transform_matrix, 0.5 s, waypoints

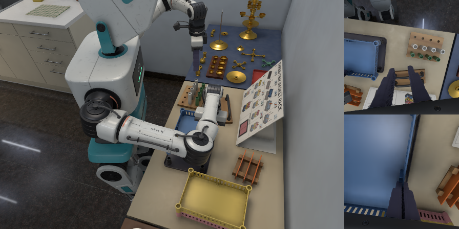R 415 -67 119, -5 -19 -98, 96 -27 0, 2. L 369 220 330, 1 -1 -100, 0 100 -1, 29. Base. Camera 316 -692 969, -6 68 -73, 100 3 -5
right matrix: 0.265 0.963 -0.053 0.415 0.943 -0.270 -0.195 -0.067 -0.202 0.001 -0.979 0.119; gripper: 0.002
left matrix: -1.000 -0.002 0.005 0.369 -0.002 1.000 -0.006 0.220 -0.005 -0.006 -1.000 0.330; gripper: 0.029
base: 0.000 0.000 0.000

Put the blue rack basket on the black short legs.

right matrix: 0.263 0.963 -0.057 0.413 0.944 -0.269 -0.192 -0.068 -0.201 -0.004 -0.980 0.093; gripper: 0.000
